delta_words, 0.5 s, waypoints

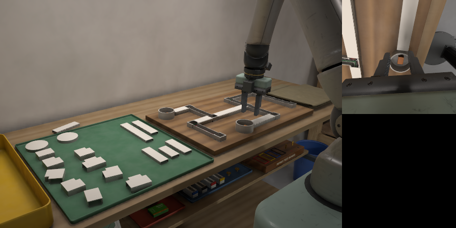R 279 393 1035, 0 100 0, 78 0 -63, 37. Camera 477, 0 37 93, 100 -1 0

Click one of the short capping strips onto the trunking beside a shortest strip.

R left 141 up 4 near 82 ccw 33
